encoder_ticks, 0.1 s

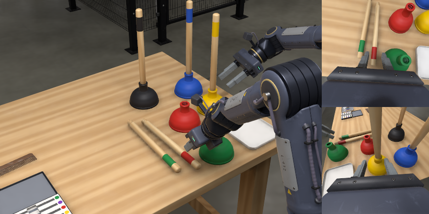R joints 17 44 -10 61 49 72 73, 642 -280 114, 37 75 -55, 90 -44 0, 52. L joints -47 34 -25 109 -45 17 53, 524 32 79, 58 -11 -81, -18 -98 0, 37. Torso joints 407. Camera -97 790 869, 59 -59 -56, -72 -69 -3
2243,2554,1935,2746,2600,2870,2880,52,1513,2433,1758,3292,1537,2240,2648,37,407

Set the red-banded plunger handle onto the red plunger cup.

2202,2430,1935,2966,2634,2721,2860,52,1514,2433,1758,3292,1537,2240,2648,37,407
